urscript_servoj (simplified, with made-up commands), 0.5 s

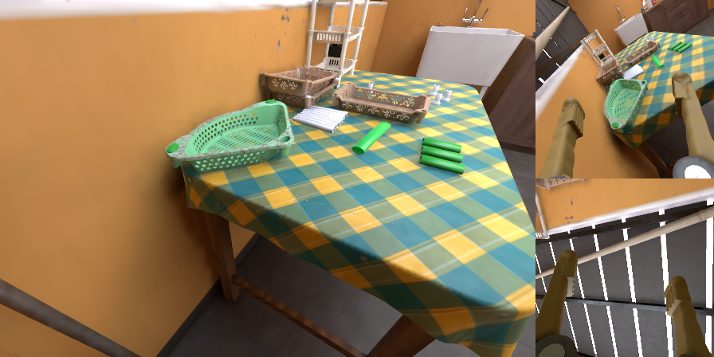R joints 150 98 66 145 -101 -51 -122, 398 -278 464, 87 40 -29, -28 88 37, 100. L joints 140 59 -1 146 97 -46 -40, 354 148 283, 57 -82 -7, -80 -54 -27, 100. Torso joints 374. Camera 172 -21 296, 77 -19 -61, -24 -97 0
right: servoj([2.6179, 1.7029, 1.1570, 2.5239, -1.7671, -0.8905, -2.1282])
right: rq_move(0)
left: servoj([2.4427, 1.0262, -0.0156, 2.5505, 1.6967, -0.7969, -0.7031])
left: rq_move(0)
set_torso([0.374])

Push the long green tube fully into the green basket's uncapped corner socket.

right: servoj([2.5541, 1.6659, 1.0789, 2.5060, -1.9459, -0.9048, -2.0101])
right: rq_move(76)
left: servoj([2.4784, 0.9096, 0.0345, 2.4600, 1.5766, -0.6830, -0.4582])
left: rq_move(127)
